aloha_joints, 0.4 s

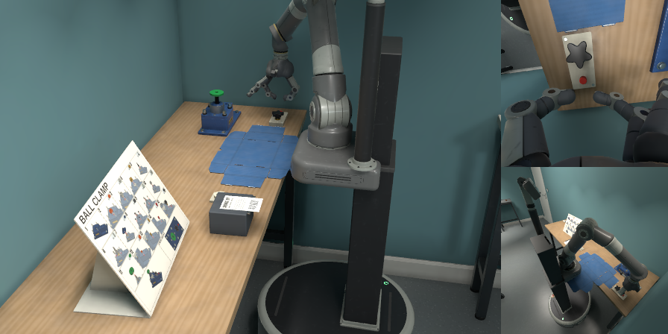R joints 69 25 10 103 -22 61 -64, 317 -469 84, 0 0 -100, 99 -17 1, 29, tips 0 -27 158, 30 125 157, 0 25 160, -30 124 157. Torso joints 666. Base. Camera -110 1823 953, 21 -87 -45, -97 -23 -1
[1.209, 0.434, 0.172, 1.793, -0.378, 1.073, -1.120, 0.19, 0.000, -0.027, 0.158, 0.030, 0.125, 0.157, 0.000, 0.025, 0.160, -0.030, 0.124, 0.157, 0.666, 0.000, 0.000, 0.000]

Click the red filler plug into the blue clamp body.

[1.209, 0.442, 0.170, 1.797, -0.380, 1.062, -1.122, 0.19, 0.000, -0.027, 0.158, 0.030, 0.125, 0.157, 0.000, 0.025, 0.160, -0.030, 0.124, 0.157, 0.666, 0.000, 0.000, 0.000]
